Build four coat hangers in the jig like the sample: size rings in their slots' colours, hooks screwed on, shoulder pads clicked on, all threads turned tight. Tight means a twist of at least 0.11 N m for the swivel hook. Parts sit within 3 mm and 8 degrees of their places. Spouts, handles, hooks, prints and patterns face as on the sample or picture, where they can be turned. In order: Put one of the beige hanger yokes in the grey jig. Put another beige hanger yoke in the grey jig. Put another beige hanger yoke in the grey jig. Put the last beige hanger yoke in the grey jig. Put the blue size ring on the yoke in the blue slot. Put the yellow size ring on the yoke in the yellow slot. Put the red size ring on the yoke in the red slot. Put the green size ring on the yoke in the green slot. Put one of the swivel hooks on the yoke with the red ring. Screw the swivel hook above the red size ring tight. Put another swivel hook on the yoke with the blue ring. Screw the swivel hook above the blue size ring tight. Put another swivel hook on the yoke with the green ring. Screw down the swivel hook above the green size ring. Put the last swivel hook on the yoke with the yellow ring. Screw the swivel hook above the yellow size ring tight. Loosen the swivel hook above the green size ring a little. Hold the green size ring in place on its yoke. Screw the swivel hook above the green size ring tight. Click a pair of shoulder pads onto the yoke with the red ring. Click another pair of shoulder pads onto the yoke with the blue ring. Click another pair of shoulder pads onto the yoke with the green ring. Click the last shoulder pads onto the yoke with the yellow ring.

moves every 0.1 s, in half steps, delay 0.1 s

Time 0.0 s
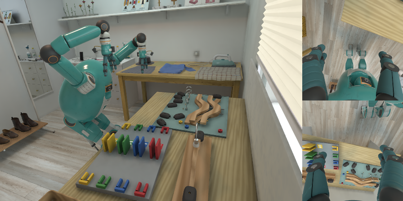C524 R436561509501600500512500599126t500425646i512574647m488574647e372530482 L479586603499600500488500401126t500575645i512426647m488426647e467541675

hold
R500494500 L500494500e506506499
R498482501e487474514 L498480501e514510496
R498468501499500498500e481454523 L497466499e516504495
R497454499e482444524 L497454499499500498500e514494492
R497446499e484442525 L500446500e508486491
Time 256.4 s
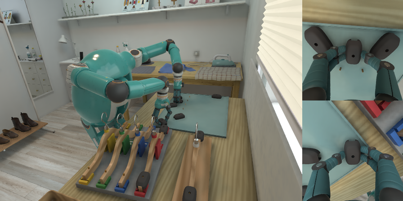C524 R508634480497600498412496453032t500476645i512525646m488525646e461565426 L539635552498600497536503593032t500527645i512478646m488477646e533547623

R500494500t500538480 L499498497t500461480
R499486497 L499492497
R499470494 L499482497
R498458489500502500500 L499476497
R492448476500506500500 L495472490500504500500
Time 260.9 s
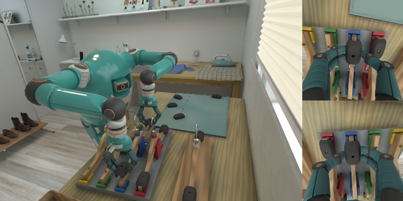C524 R466617373496600501404496528032t500476644i512525646m488525646e399551399 L489618453495600501596505473032t500527645i512478646m488477646e524555520

R501508498 L501510503499502502500
R500510500503498499500 L501510503
R500510500 L501508503
R501512498 L499510502497500501500
R501512498502500501500 L499510502
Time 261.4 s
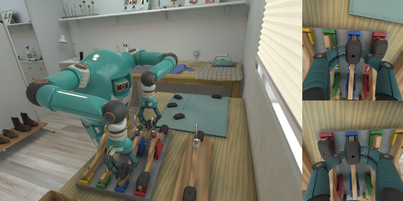C524 R466619373496600503404495527032t500476644i512525646m488525646e400552399 L489620454495600501596505472032t500527645i512478646m488477646e524557521

R500512500 L502510501
R500510500 L500510500
R500510500t500537481 L500512500
R500510500 L500512500
R500510500 L500510500
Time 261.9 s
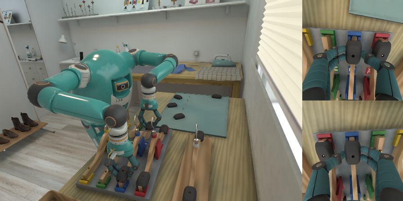C524 R466622372496600504404495527032t500476645i512525646m488525646e401553399 L489623454494600499596505472032t500527645i512478646m488477646e525559521

R500510500e502494501 L500510500
R500510500e502494501 L500510500
R500506500e503500499 L501508503
R500504500
L500500500
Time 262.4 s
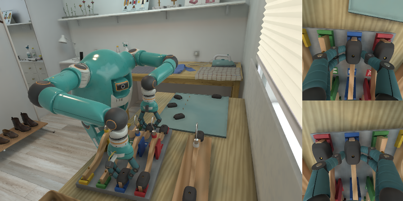C524 R466625372495600504404495527032t500476645i512525646m488525646e401553399 L489625454494600499596505472032t500527645i512478646m488477646e525560521

hold
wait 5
R500504500 L499506502
R500510500 L499510502
R500516500 L499516502
R498520499 L499522502
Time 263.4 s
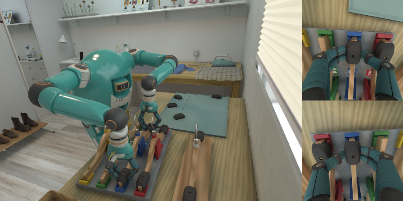C524 R466625372496600504404495527032t500476645i512525646m488525646e401553399 L489626454495600499596505472032t500527645i512478646m488477646e525560521

R498526499 L499526502
R497530501 L500532500t500461480i500530487m500530488
R498532499t500538479i500469487m500469487 L500534500
R498536499 L499534502
hold
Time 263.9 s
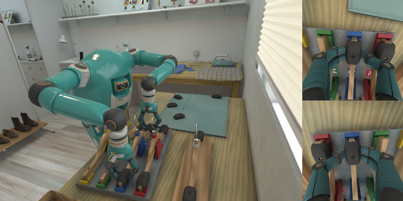C524 R466625373497600503404496527032t500476644i512525646m488525646e401554399 L489626454495600498596504472032t500527644i512478646m488478646e524560521

R497536501503498502500 L499534502
hold
hold
R497520501502500501500t500523490i500480494m500480494 L499518502502500501500t500475491i500519494m500519494
R496506500t500504499i500496500m500496500 L499504502500500500500t500496499i500504499m500504499
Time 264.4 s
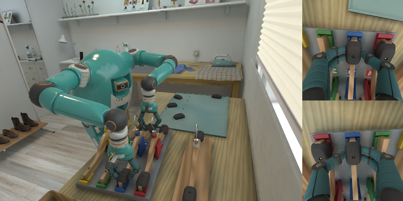C524 R467625373496600503404496527032t500477644i512526645m488526646e402554399 L489626454495600498596504472032t500527644i512478645m488478646e524561521

R497504501t500499500i500501500m500501500 L499500502t500501500i500499500m500499500
R497504501t500499500i500503500m500503500 Lt500502500i500498500m500498500
R497500501t500498500i500503500m500503500 L500500500502500501500t500502500i500497500m500497500
R497496501 L500498500i500497500m500497500
R500486500 L500494500t500501500
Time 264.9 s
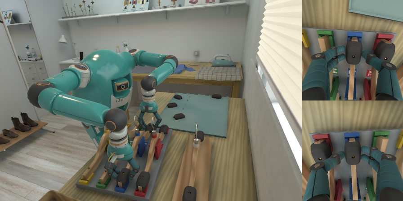C524 R466625373496600504404495527039t500473644i512529646m488529646e401554399 L489626454494600499596505472039t500531645i512475646m488475646e525560521

R502476504t500496500i500503500m500504500 L500490500
R508460513500502500500t500494501i500504501 L502484504i500497500m500497500
R512446522501506503500m500504501 L506480509502498501500t500503500i500494500m500494500
R520432535500508500500t500496501 L514478519502496501500t500503501i500494501m500494501
R527424546500510500500 L524478530500492500500t500503501
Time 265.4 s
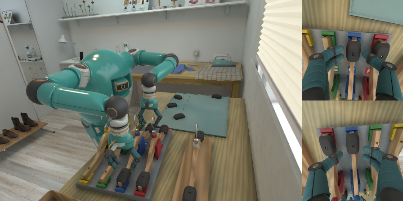C524 R468614376496600504405495530049t500467645i512533647m488533646e400550399 L490621455494600499596505473046t500533645i512470646m488470646e526558522

R530420553500512500500i500501500 L532482542500488500500
R531418558502512501500 L541490555500484500500i500499500m500499500
R533418559501514503500 L546498565500482500500i500499500
R535420561499514502500 L550502570502482501500
R535428563500514500500e535468508 L550504573503482499500m500499500
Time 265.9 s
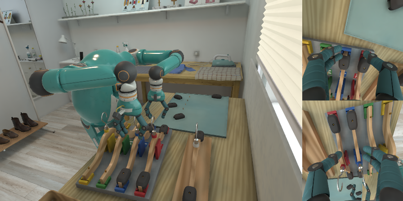C524 R477591391496600504409495541051t500466645i512533647m488534647e405543400 L500618470495600498599505486051t500535645i512467647m488467647e536555535

R536438566502514501500 L548506574503482499500
R540456571502516501500 L545506574500482500500
R544478576500518500500 L545508577500480500500
R547498583500518500500 L544506579502480501500
R546516584502518501500 L543506578502480501500
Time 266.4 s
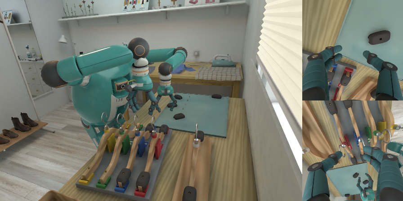C524 R488578411497600504416496554051t500466645i512534647m488534647e415537403 L513619491496600497600505504051t500535645i512467647m488466647e545555558

R546532584502518501500 L540506578503480499500
R545542581500518500500 L540504578503482499500e506486587
R545548581500520500500e554510516 L537506579500482500500e499484590
R546550584500520500500 L536506580500480500500
R547548585500520500500 L534504584503480499500
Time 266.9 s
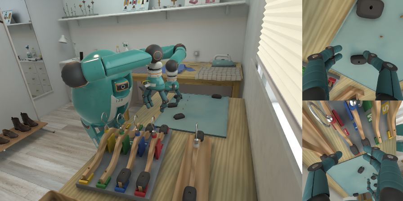C524 R501588434497600504427495569051t500466645i512534647m488534647e430540407 L524620512496600497597505523052t500535645i512467647m488466647e547552582

R546554584502520501500 L531506584503482499500
R546552584500518500500 L529506583500482500500
R546550584500518500500 L528506585500480500500
R546550584501520498500 L527506587502480501500
R546550584500520500500 L526506586502480501500
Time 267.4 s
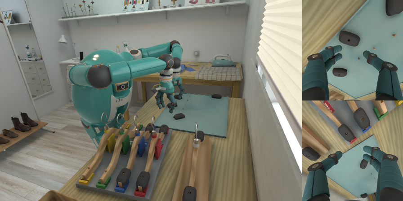C524 R514602458498600504441496581051t500466645i512534647m488534647e449545416 L532622536497600497591504541052t500535645i512467647m488466647e541549608

R546550584500518500500 L525504587503480499500
R547550585500518500500 L523504589501482498500
R546550584500520500500 L520506587500482500500
R546548584500520500500 L518506583502482501500
R540544571500516500500 L514504571502484501500
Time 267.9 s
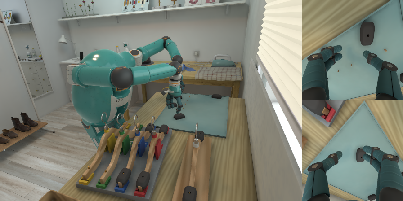C524 R527616481498600504457496590051t500466645i512534647m488534647e466552432 L538623560497600497582504557052t500535645i512467647m488466647e527542629

R533538559501512498500 L510502554500488500500
R522526543501510498500 L507502538500492500500
R514516526500506500500 L504502524502496501500
R507508512 L502502511
L501500503501498498500
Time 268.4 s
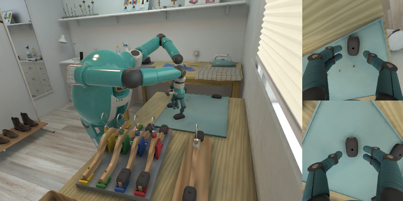C524 R534624494499600504466496594051t500466645i512534647m488534647e475558446 L541624571497600497577504563052t500535645i512467647m488466647e517537637

hold
L499500497500500500500
hold
L500500500
hold
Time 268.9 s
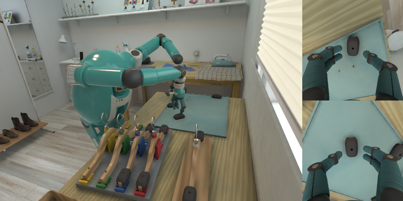C524 R534624494499600504465496594051t500466645i512534647m488534647e475558446 L541624571497600497577504564052t500535645i512467647m488466647e517537637

hold
R503506499t500502500i500497500m500497500 L500508500t500497500i500502500m500503500
R504514498500502500500t500507499i500494499m500494499 L501516498t500492499i500506499m500506499
R503526499t500502500i500498500m500498500 L501528498t500498500i500502500m500503500
R501534498t500509499i500493499m500492499 L501538498t500490498i500508499m500508499
R501536498t500498500i500501500m500501500 L500538500t500502500i500499500m500499500
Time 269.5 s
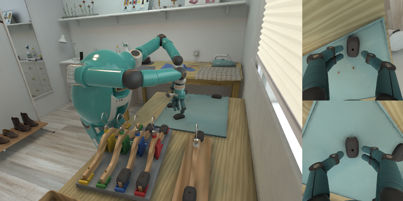C524 R534627493499600504466496594043t500470645i512530646m488530646e475560447 L541627571497600497577504564043t500530645i512470646m488470646e518538636

R502528501 L500532500
R500516500t500496501 L500518500
R500506500t500503501i500496501m500496501 Lt500496501i500504501m500504501
R500504500i500496500m500495500 L500504500t500496500i500504500m500504500
R499506502t500505500i500495500m500495500 L500506500t500496500i500505500m500505500
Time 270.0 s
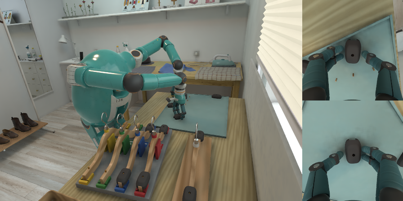C524 R534633493499600504466496594044t500469645i512530646m488530647e475563447 L541634571497600497577504564043t500530645i512470646m488470647e521540635

R500506500t500505500i500495500m500494500 L500506500t500495500i500505500m500505500
Rt500501500i500500501m500499500 Lt500499500i500501500m500501500
Rt500515495i500489497m500489496 Lt500485495i500511497m500511497
Rt500530487i500478492m500477491 Lt500471487i500523492m500523492
Rt500540479i500469487m500469487 Lt500461479i500531487m500531487
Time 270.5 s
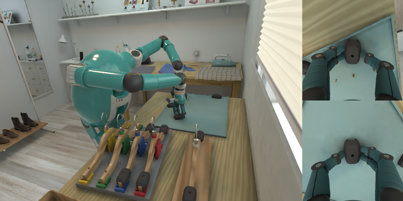C524 R534634493499600503466496594034t500473645i512525646m488524646e475563448 L541635571497600497577504564034t500526645i512475646m488475646e521541634

Ri500471488 Lt500463480
Ri500470487m500469487 Lt500463480i500531487m500531487
hold
R499500502 L500500500
R499494502 L500494500
R497484501 L500488500
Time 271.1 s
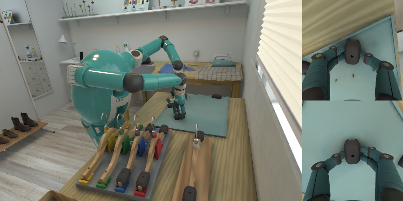C524 R534634493499600504466496594032t500475644i512524646m488524646e475564448 L541635571497600497577504564032t500524644i512475646m488475646e521541634

R496470495 L499480497
R492458487500498500500 L500474493
R480448473500494500500 L499470480500504500500
R469444456500490500500 L496470466500508500500
R460444441500486500500 L492474447500510500500
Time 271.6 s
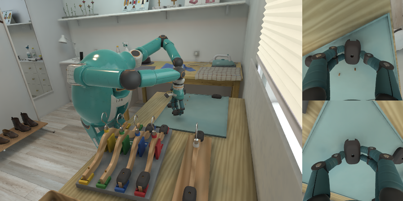C524 R531623489499600504463496593032t500475644i512524646m488524646e473558443 L541628568497600497578504562032t500524644i512475646m488475646e521539635

R451446432500484500500e452460434 L489480433502512501500e543516459
R445446426500482500500 L484486421499516502500e551518443
R445446424499482502500 L483490413500518500500
R445448424499482502500 L478494412500518500500
R446444425500482500500 L478492412500518500500
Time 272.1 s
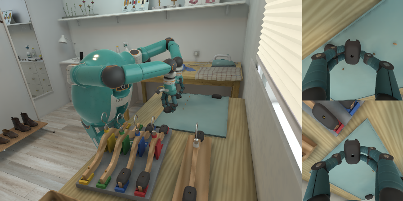C524 R517608470498600503449497586032t500475644i512524646m488524646e459549424 L536624548497600498586504551032t500524644i512475646m488475646e532544622

R443448425502482501500 L474492414500518500500
R443448425499482502500 L470492414497518501500
R445448424499482502500 L469492416497518501500
R446446425500482500500 L467494419500518500500e526512412
R445448426499484502500 L464492420500520500500e520508406
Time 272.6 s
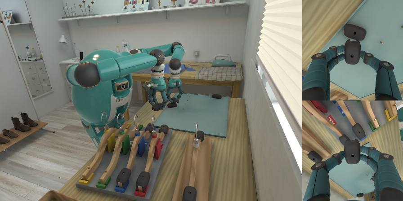C524 R501593449498600503435496576032t500475644i512524646m488524646e440541411 L529622524496600498594504535032t500524644i512475646m488475646e544551600

R445446426499484502500 L461492420500520500500e513508406
R446450425500482500500 L457494422500518500500e508510407
R446448425500482500500 L455490423498518499500e500504407
R443462423499482502500 L450496427500518500500
R442466420500480500500 L448490426499520502500
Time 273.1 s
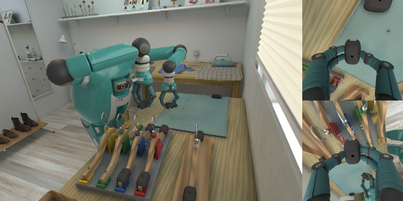C524 R486579428497600503423496564032t500475644i512524646m488524646e419536404 L517620503496600500598504517032t500524644i512475646m488475646e547553574

R439484418499480502500 L446492429499520502500
R441500419497482501500 L444492433498518499500
R442520420498482499500 L441492433498518499500
R445538426500482500500 L440492435500518500500
R451558432499484502500 L439492439500518500500
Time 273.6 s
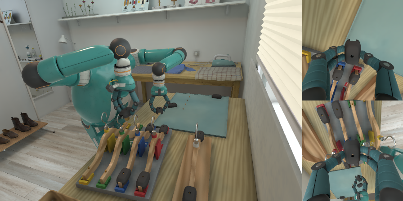C524 R469579406497600502413496549032t500475644i512524646m488524646e400537402 L502617484496600500600504499032t500524644i512475646m488475646e543554550

R456570438499486502500e448512502 L437492443499518502500
R456578443500486500500e455508504 L434494443499518502500
R458580447498486499500 L433498445498516499500
R459582445498486499500 L434500448498516499500t500464481m500532486
R461584446500488500500 L437504454500516500500
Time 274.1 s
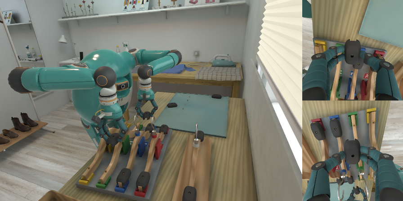C524 R457599390496600501407496537032t500475644i512524646m488524646e387540402 L484616468496600501598504482032t500524644i512475646m488475646e532554529

R464572453500490500500 L448506462500514500500
R470560462498490499500 L459506471500510500500
R480542473498494499500 L471506482499506502500
R488526482500496500500 L483504489499504502500
R494512491 L493502496
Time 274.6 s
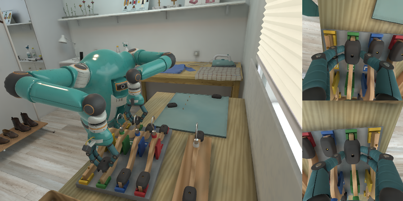C524 R449616379496600501404496529032t500475644i512524646m488524646e382544402 L472617460496600501596504473032t500524644i512475646m488475646e521555518

L498500499
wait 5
R500502500 L500502500
R502506501t500537481i500469486 L501506498
R502508501 L501510498
R500510500 L502510501497502501500
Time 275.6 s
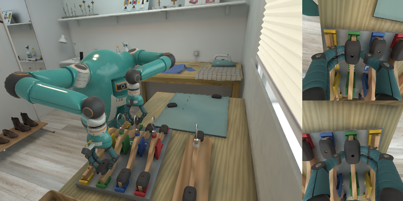C524 R448617378496600501404495528032t500475644i512524646m488524646e382544402 L472618459496600501596505472032t500524644i512475646m488475646e520556517

R500510500502500501500 L502510501
R502510501 L502512501
R502510501502498501500 L500512500
R501510498 L500512500497500501500
R501510498 L500510500
